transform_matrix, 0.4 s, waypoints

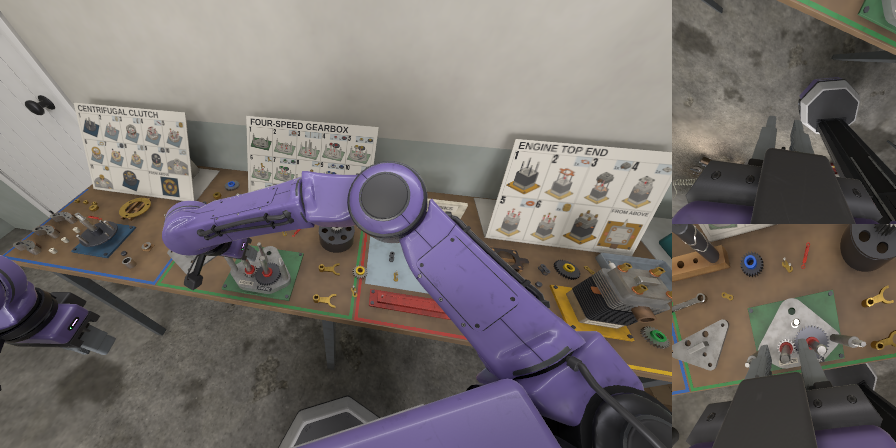R 526 120 115, 35 -17 -92, -43 -90 0, 40. L 356 364 160, 0 0 -100, -27 -96 0, 23. Base. Camera 126 -18 633, 64 -16 -75, -24 -97 0
right matrix: 0.835 -0.429 0.346 0.526 -0.395 -0.903 -0.168 0.120 0.384 0.003 -0.923 0.115; gripper: 0.040
left matrix: 0.964 -0.265 0.003 0.356 -0.265 -0.964 -0.005 0.364 0.004 0.004 -1.000 0.160; gripper: 0.023
base: 0.000 0.000 0.000

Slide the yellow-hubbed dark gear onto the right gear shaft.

right matrix: 0.896 -0.207 0.393 0.513 -0.180 -0.978 -0.104 0.054 0.405 0.022 -0.914 0.155
left matrix: 0.964 -0.265 0.004 0.356 -0.265 -0.964 -0.004 0.364 0.005 0.003 -1.000 0.160
